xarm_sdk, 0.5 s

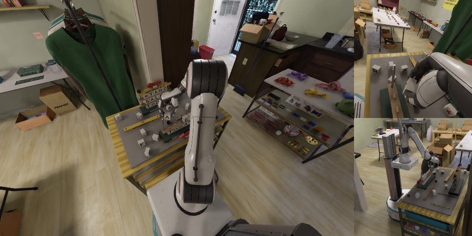R 528 -128 200, -22 25 -94, 65 76 5, 37, tips 21 37 176, 34 94 178, 9 95 178, -14 60 80, -31 59 72. Base. Head -32 49. Camera 8 114 804, 56 -35 -75, -52 -85 0
arm.set_servo_cartesian([528.3, -128.0, 200.0, 177.2, -19.5, 140.4])
arm.set_gripper_position(228)
arm.move_thumb(21.0, 36.6, 176.2)
arm.move_index(33.9, 94.0, 177.8)
arm.move_middle(8.6, 94.9, 177.6)
arm.move_ring(-14.3, 59.9, 79.6)
arm.move_little(-31.3, 59.4, 72.0)
base.move(0.0, 0.0, 0.0)
head.move(-31.6, 48.6)

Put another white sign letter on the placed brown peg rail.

arm.set_servo_cartesian([501.6, -159.6, 191.4, 178.3, -18.6, 162.4])
arm.set_gripper_position(135)
arm.move_thumb(23.4, 62.6, 169.1)
arm.move_index(32.2, 80.9, 174.0)
arm.move_middle(8.1, 82.5, 173.5)
arm.move_ring(-14.6, 60.2, 79.4)
arm.move_little(-30.7, 59.3, 71.8)
base.move(-0.1, 0.0, 0.0)
